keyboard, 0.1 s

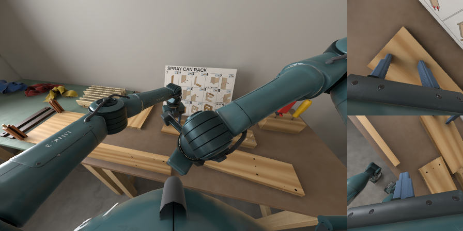R 21 338 188, -14 93 34, 58 -20 79, 0. L -1 483 477, 0 100 1, 95 0 31, 60. Base. Head 0 42. Camera 513, 0 67 74, 100 0 0

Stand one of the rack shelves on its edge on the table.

L> r9 w1 z40
